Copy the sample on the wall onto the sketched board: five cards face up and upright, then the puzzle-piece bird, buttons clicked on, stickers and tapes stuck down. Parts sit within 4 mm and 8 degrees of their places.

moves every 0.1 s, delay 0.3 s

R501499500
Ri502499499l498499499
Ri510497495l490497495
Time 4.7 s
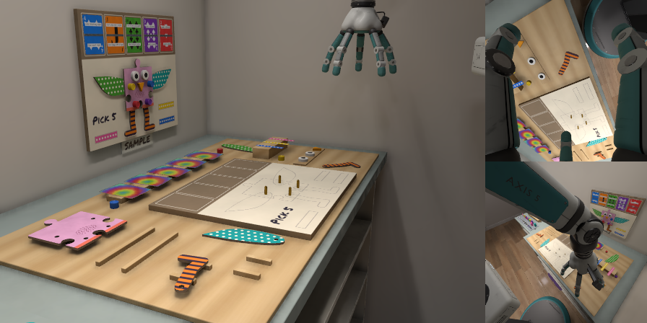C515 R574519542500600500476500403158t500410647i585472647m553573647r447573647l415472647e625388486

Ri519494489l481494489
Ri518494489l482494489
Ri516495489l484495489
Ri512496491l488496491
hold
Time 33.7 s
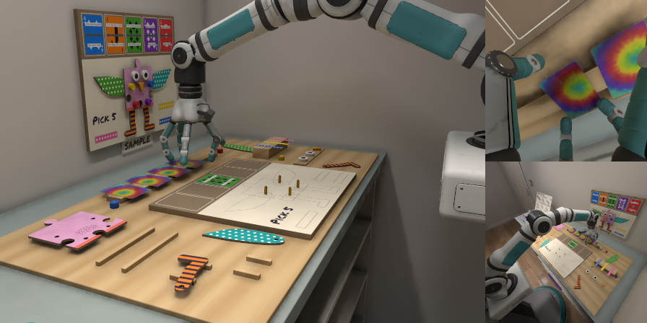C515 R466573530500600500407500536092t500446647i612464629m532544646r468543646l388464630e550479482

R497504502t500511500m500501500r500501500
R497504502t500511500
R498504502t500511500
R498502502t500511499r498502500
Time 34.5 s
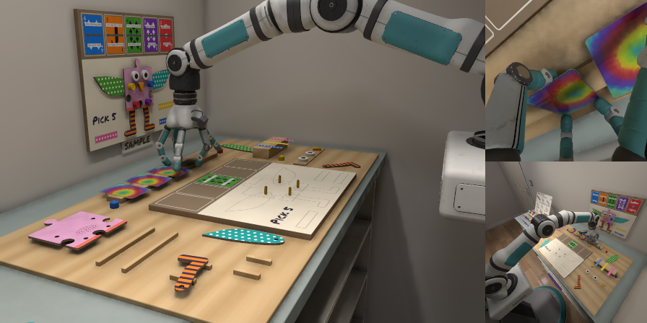C515 R462577531500600500408500539069t500471647i612464629m528540646r472540646l388464630e548485483

R499496501502500506500t500518491i494502505m491487496r509487496l508503507
R498492501503500509500t500519491i494502505m493490497r507489497l508502506
R496489502505500511500t500518492i494502505m497495499r503494499l507502505
R496490502505500512500t500513495i494502505l505502504
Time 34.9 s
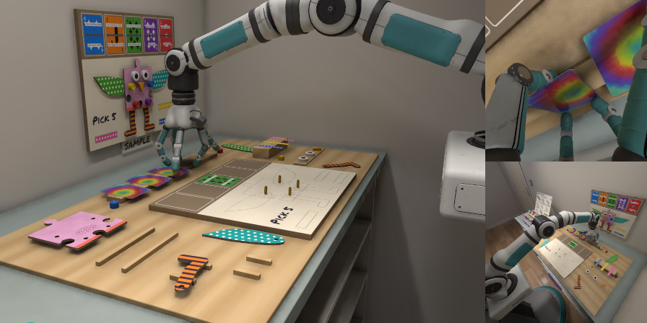C515 R462577531498600501408498538055t500470646i609465632m522532644r478532644l391465633e549483483

R496488502506500513500t500515494i494502504m499499501l506502504
R497488502505500512500t500518492i494502504m499498500r501499500
Ri493502504l502500501
Ri493502504l503501501
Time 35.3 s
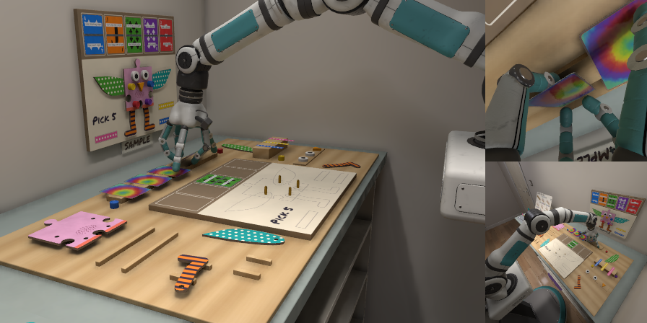C515 R461574532483598507409482538043t500472646i602467638m518525642r483524643l399467639e554472480

Rt500508497i494502503m497496499r503496499l503501502
Rt500486508i501500499m504506504r496506504l498500499
Rt500488508i519494486m503504504r497504504l483494487
Rt500492506m501502503r499502503
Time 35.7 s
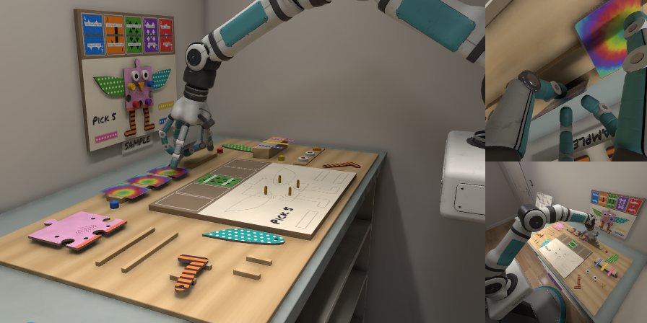C515 R460572532475596510411473537028t500490638i594469643m517523643r484523643l404469642e556469479

R504496499502500504500t500501502m499498501r501498501
R509492498504500510500t500504501m498497501r502497501
R509490498505500511500t500504500m498497500r502497500
R504490499504500508500t500505500m497496500r503496500l499500499
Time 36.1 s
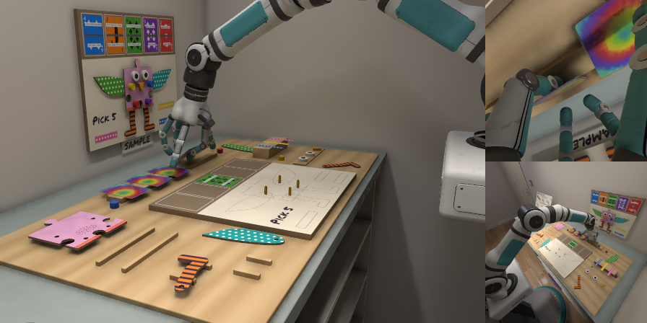C515 R460572532474596510411472537039t500480646i609465632m519526646r482525646l391464632e557467479

R499492500502500504500t500505500m497496500r503496500
R498494502t500505500m497496500r503496500
R498495502t500505500m497496500r503496500
R499496501t500505500m497496500r503496500
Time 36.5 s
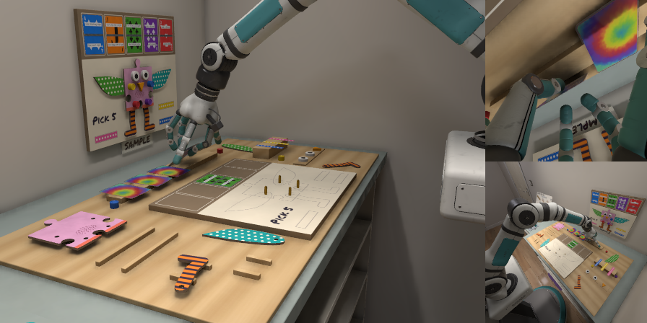C515 R462568532462591516416458535030t500485647i612464629m516522647r484522647l388463629e562460476

R500496500500500501500t500505500m497496500r503496500
R500496500t500505500m497496500r503496500
R500496501m497495500r503495500
R501495501m497495500r503495500
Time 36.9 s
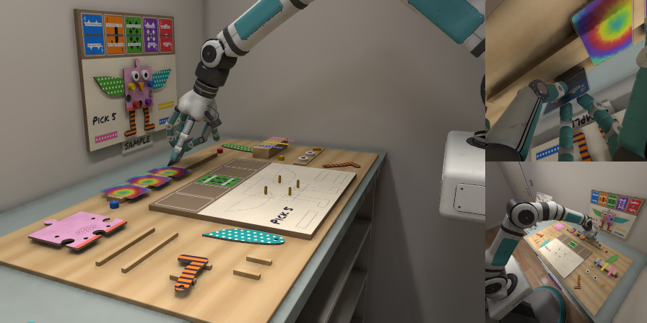C515 R461566532461591517416458535018t500491647i612464629m513517647r488517647l387463629e562460476

R502490500m496495500r504495500
R502482499m496495500r504495500
R503478499m496495499r504495499
R504479499m496494499r504494499
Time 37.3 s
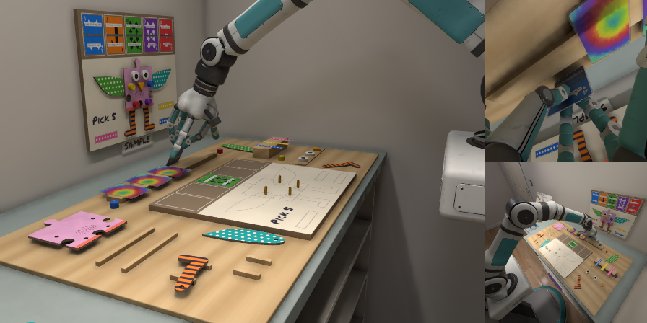C515 R460564532461591517416457535007t500495647i612464629m509512647r491512647l387463629e563459476

R503485500t500504497m497496497r503496497
R502494500t500508496i498500502m496495496r504495496l504501504
Rt500511493i495501504m494494494r506493494l506502505
R501499500t500510494i494502505l506502505
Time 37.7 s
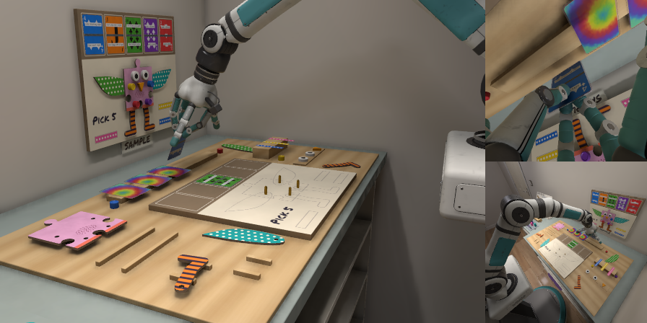C515 R461556532461590517417457535002t500494648i612464629m507508648r493508648l387463629e566456474

Rt500508495i494502505m495494496r505494496l506502505
R501495497501497499500t500506497i494502505m496495497r504495497l506502505
R501491494503493498500i494502504m497496497r504496497l506502505
R502491485508483497500t500505497i494502504m497496497r503496497l506502504
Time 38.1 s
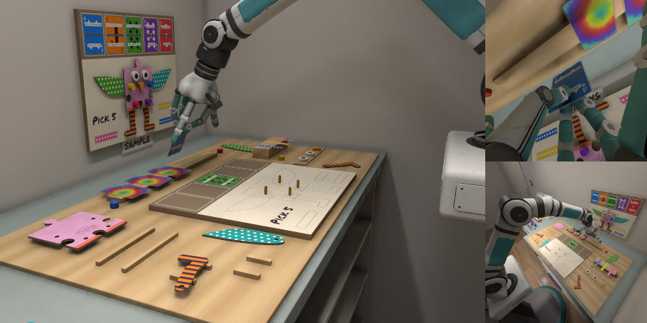C515 R461555532461591517416457535000t500496646i607465633m506508647r494508647l393465634e566456474

R503495474513470494500t500505497i494502504
R503498466517462492500m497497498r503497498l502501501
R503500464518459492500t500504498i497501502l502501501
R503500463518458492500i499500501
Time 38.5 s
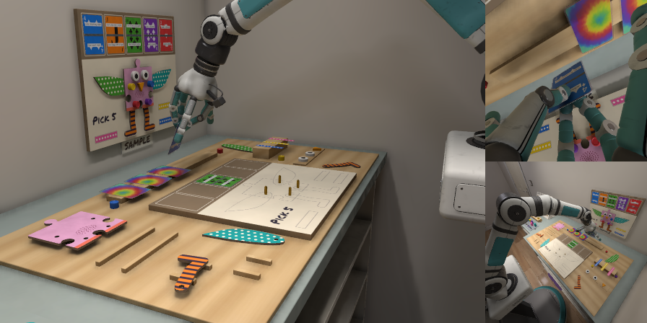C515 R462553527461591517410459514001t500496647i600467638m507509647r494508647l400467640e567453470

R503499464518457492500i501500500l500500499
R503499464518457491500i502500499l498499499
R504499463518458491500m498497498
R504499463518458491500i502499499l498499499
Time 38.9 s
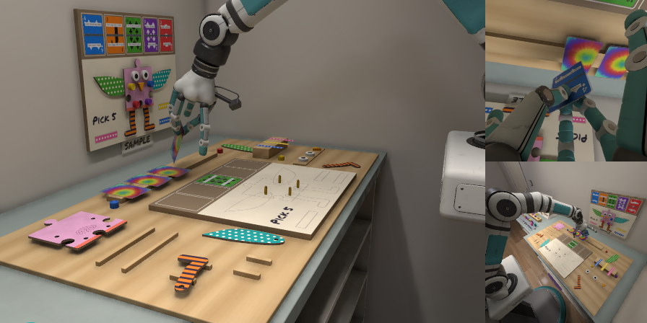C515 R462553511462591518419476447002t500496647i598468641m507509647r493509647l403468641e570448463

R503498464518457491500i502499499r502497498l499500499
R503499464518457491500
R503499464518458491500l499500499
R503499464518458491500i501500499
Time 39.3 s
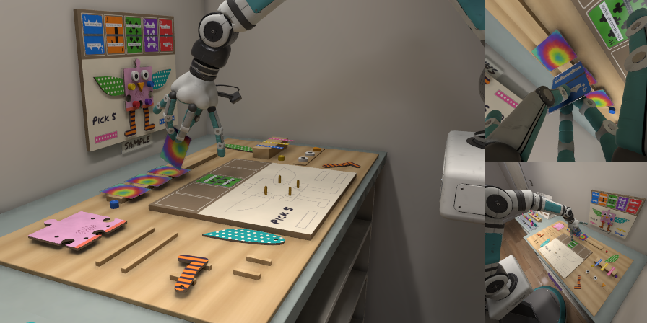C515 R463553494462591519468506405002t500496647i600468639m507509647r494509647l400467639e572445456

R503499464518457490500
R504499464518457490500
R503499465517458491500
R503502471514465492500
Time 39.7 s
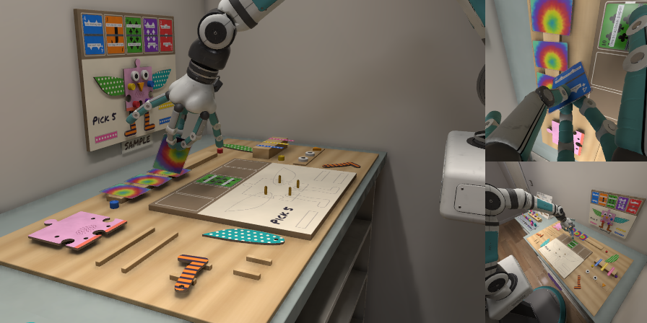C515 R464553478463591520534533412002t500496647i601467639m507509647r493509647l399467639e574443450

R503506478510475494500
R503512487506485497500
R504516495
R508516497
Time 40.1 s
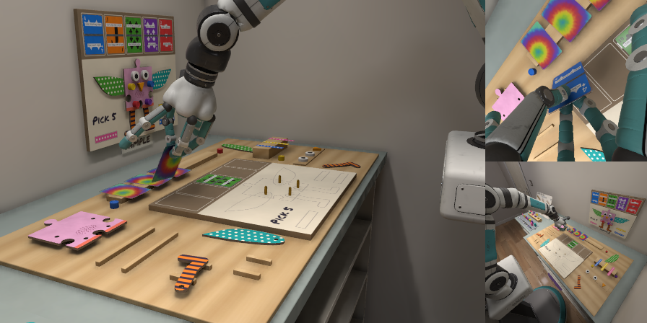C515 R465554463464591521579542455002t500496647i602467638m507509647r493509647l399467638e574443445

R512511496500500500500
R514508495
R513508495
R512510495
